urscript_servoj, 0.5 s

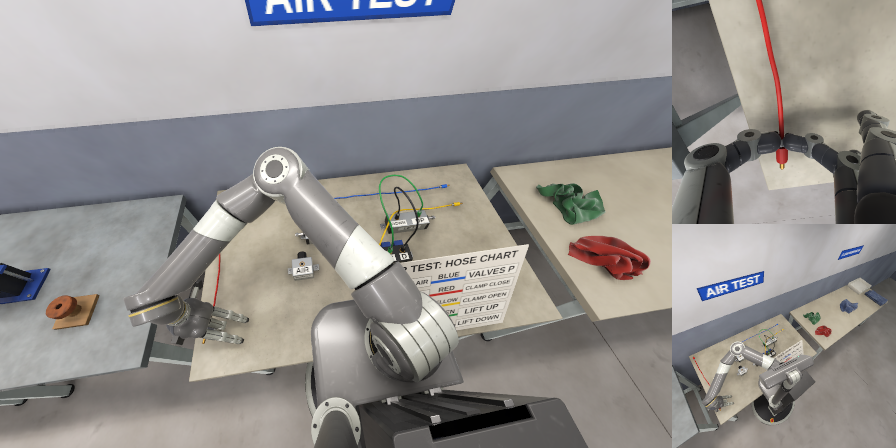R joints -25 74 68 104 -101 77 -154, 215 513 33, 0 0 -100, -24 -97 0, 1, tips 0 -16 158, 30 103 173, 0 9 159, -30 103 173. Torso joints 843. Base. Camera 9 146 848, 54 -9 -84, -16 -99 0
servoj([-0.4411, 1.2964, 1.1822, 1.8221, -1.7578, 1.3431, -2.6843])
rq_move(253)
set_thumb([0.000, -0.016, 0.158])
set_index([0.030, 0.103, 0.173])
set_middle([0.000, 0.009, 0.159])
set_ring([-0.030, 0.103, 0.173])
set_torso([0.843])
set_base([0.000, 0.000, 0.0000])

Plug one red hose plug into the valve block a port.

servoj([-0.4285, 1.2787, 1.2108, 1.8296, -1.7460, 1.3726, -2.7011])
rq_move(255)
set_thumb([0.000, -0.010, 0.154])
set_index([0.030, 0.100, 0.175])
set_middle([0.000, 0.000, 0.155])
set_ring([-0.030, 0.100, 0.174])
set_base([0.000, 0.000, -0.0003])
